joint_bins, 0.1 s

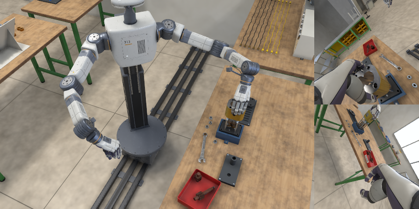R joints 80 34 -70 46 106 -69 -77, 735 -272 217, 24 -4 -97, 24 97 2, 14, tips 15 27 125, 15 68 126, 7 44 74, -10 41 66, -21 39 60. L joints 65 54 -43 65 88 -78 -39, 647 425 250, -1 0 -100, -76 65 0, 76, tips 14 -2 125, 21 -92 126, 4 -93 125, -12 -93 121, -27 -92 108. Torso joints 816. Base. Camera 1518 -255 1372, -66 18 -73, 29 96 -3

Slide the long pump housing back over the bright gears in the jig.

128 128 128 128 128 128 128 35 128 128 128 128 128 128 128 128 128 128 128 128 128 128 128 128 128 128 128 128 128 128 161 128 128 128 128 128 128 128 128 128 128 128 128 128 128 128 128 128 128 128
